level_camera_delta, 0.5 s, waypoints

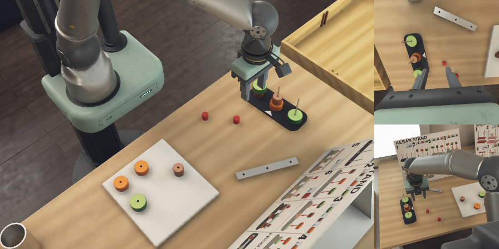R 110 829 686, 1 100 0, -76 0 -65, 46. Camera 1781, -5 81 58, 100 7 0

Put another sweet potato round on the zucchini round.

R351512422500500501505
